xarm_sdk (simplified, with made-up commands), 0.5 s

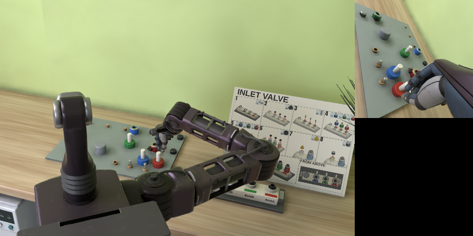R 439 -317 119, 1 0 -100, 100 4 1, 2, tips 13 31 104, 20 45 106, 5 46 105, -8 35 50, -18 34 46. Base. Camera -581 62 877, 79 -33 -51, -36 -93 5
arm.set_servo_cartesian([438.9, -317.0, 118.6, 179.7, 0.0, 92.1])
arm.set_gripper_position(20)
arm.move_thumb(13.2, 31.1, 104.1)
arm.move_index(20.3, 45.0, 105.5)
arm.move_middle(4.8, 46.1, 105.4)
arm.move_ring(-8.1, 34.7, 50.3)
arm.move_little(-18.3, 34.1, 45.8)
base.move(0.0, 0.0, 0.0)

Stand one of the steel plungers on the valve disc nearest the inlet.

arm.set_servo_cartesian([366.8, -415.0, 129.0, 179.9, 0.0, 88.4])
arm.set_gripper_position(0)
arm.move_thumb(13.1, 36.7, 102.2)
arm.move_index(19.7, 42.6, 104.7)
arm.move_middle(5.1, 42.6, 103.9)
arm.move_ring(-8.1, 34.7, 50.1)
arm.move_little(-18.2, 34.1, 45.3)
base.move(0.1, -0.2, 0.0)
